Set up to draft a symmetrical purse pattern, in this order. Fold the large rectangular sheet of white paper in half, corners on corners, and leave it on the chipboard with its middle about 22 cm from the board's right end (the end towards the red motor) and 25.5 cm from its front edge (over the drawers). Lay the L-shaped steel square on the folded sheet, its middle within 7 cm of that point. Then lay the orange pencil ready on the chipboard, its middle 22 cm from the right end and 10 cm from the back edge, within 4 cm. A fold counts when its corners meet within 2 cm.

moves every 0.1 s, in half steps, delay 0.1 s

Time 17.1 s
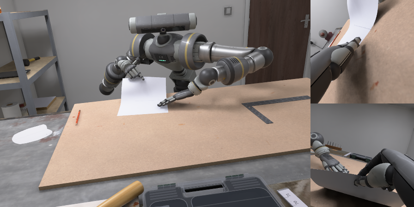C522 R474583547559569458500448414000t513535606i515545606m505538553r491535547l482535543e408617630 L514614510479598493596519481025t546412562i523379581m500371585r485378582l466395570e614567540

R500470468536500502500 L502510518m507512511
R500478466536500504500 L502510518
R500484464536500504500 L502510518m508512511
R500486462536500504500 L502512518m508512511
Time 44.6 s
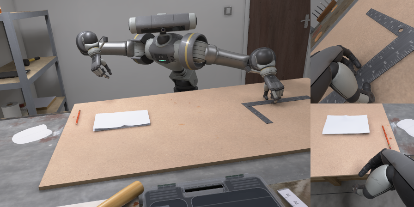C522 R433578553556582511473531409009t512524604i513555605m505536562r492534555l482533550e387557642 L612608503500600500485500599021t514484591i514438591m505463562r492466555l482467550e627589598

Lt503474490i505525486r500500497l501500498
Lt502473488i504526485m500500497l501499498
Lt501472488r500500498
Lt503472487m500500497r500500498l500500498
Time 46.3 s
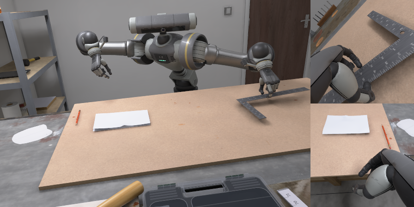C522 R433578553556582511473531409009t512524604i513555605m505536562r492534555l482533550e387557641 L603600502500600500489500599020t515483592i515438592m505462553r492465548l482465543e628586592

L426496496500508500500
L422496494500508500500
L422496494500508500500
L422496494498510500500
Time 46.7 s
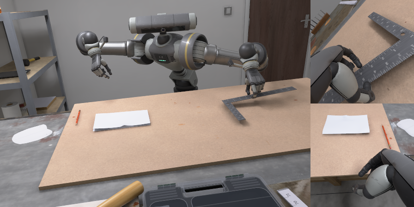C522 R433578553556582511473531409009t512524604i513555605m505536562r492534555l482533550e387557641 L589599501500600500494500600020t515483592i515438592m505462553r492465548l482465543e628585586

L422496494498510500500
L422494496500508500500
L422496496500508500500e492472438
L422496494500510500500
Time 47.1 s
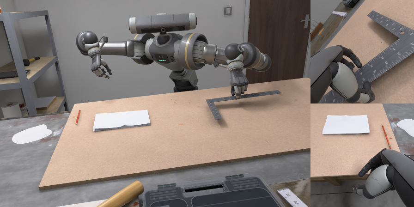C522 R433578553556582511473531409009t512524604i513555605m505536562r492534555l482533550e387557641 L569598500500600500501500600020t515483592i515438592m505462553r492465548l482465543e627579570

L422496494500510502500
L422496494498508502500
R500500500 L422496496498508500500
L422494496500508500500
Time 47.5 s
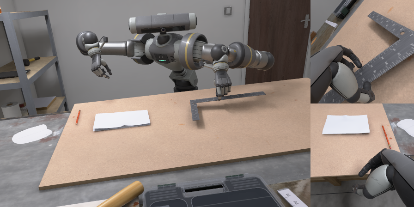C522 R433578553556582511473531409009t512524604i513555605m505536562r492534555l482533550e387557641 L552598499500600499508500600020t515483592i515438592m505462553r492465548l482465543e622573555

L422494494500508500500
L424496494500510500500
L424496496500510500500
L422496496500508502500
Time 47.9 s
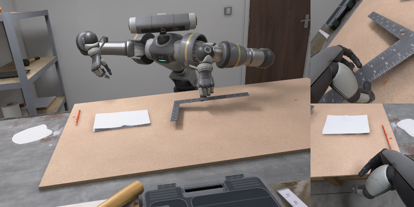C522 R433578553556582511473531409009t512524604i513555605m505536562r492534555l482533550e387557641 L537597498501600500514500599020t515483592i515438592m505462553r492465548l482465543e616568543

L422496494498508502500
L422496494498506500500
L422496496
L422498496e428474446
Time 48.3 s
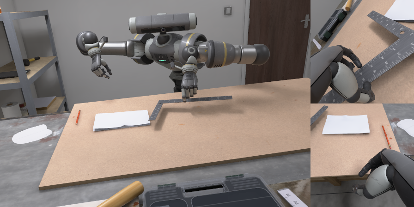C522 R433578553556582511473531409009t512524604i513555605m505536562r492534555l482533550e387557641 L517597496500600499520501598020t515483592i515438592m505462553r492465548l482465543e600558526

L422498494
L422498494
L422498496
L422498496
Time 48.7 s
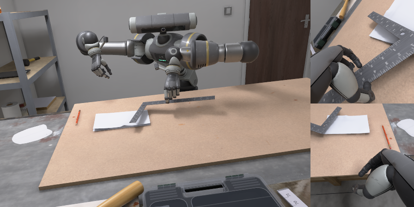C522 R433578553556582511473531409009t512524604i513555605m505536562r492534555l482533550e387557642 L502596495500600499520501598020t515483592i515438592m505462553r492465548l482465543e587554518

L424498496
L424498494
L422498494e422492480
L422498496
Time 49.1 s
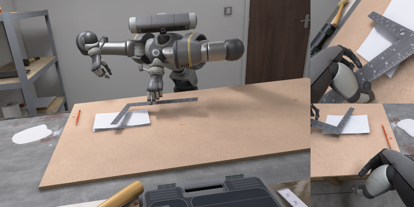C522 R433578553556582511473531409009t512524604i513555605m505536562r492534555l482533550e387557642 L483596494500600499520500598020t515483592i515438592m505462553r492465548l482465543e565549510

L422498496
L426496494
L434500496
L446510496
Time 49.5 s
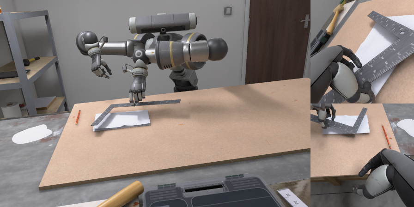C522 R433578553556582511473531409009t512524604i513555605m505536562r492534555l482533550e387557641 L468596493500600499520501598020t515483592i515438592m505462553r492465548l482465543e552548509

L462524498
L478532498e478520496
L492532500
L498528500
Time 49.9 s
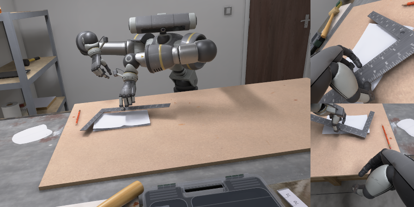C522 R433578553556582511473531409009t512524604i513555605m505536562r492534555l482533550e387557641 L459602492501600499520500598020t515483592i515438592m505462553r492465548l482465543e543551508

L500520500
L502516500
L502512500
L500506500
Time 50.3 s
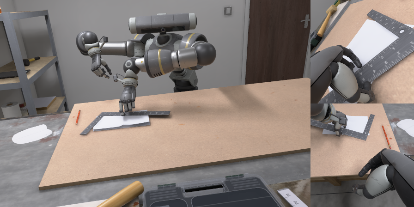C522 R433578553556582511473531409009t512524604i513555605m505536562r492534555l482533550e387557641 L459607492500600499520501598020t515483592i515438592m505462553r492465548l482465543e542552508

hold
hold
L500502500t501481493i502520491r500499499
Lt500495499i500505499r500499500
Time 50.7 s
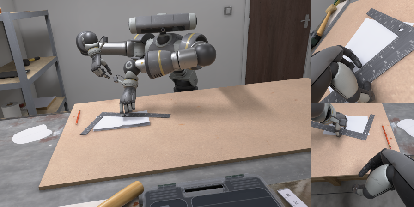C522 R433578553556582511473531409009t512524604i513555605m505536562r492534555l482533550e387557641 L459607492500600499520501598020t515483592i515438592m505462553r492465547l482465543e542552508

L500504500t500501500i501500500r500501500
Li501499500r500501500
Lt500501500i501498500
Lt500502500i500498500
Lt500505500i500495500
